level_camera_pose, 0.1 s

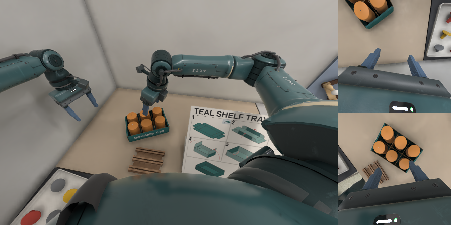R -76 367 381, -26 96 14, 47 0 88, 76. L -345 372 357, 11 99 -5, -47 0 -88, 76. Base. Head -28 47. Camera 1417, 0 73 68, 100 0 0
R481592345474596514547500588076 L414593339511599495453500412076 B500500500 E500500

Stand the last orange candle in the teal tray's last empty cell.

done
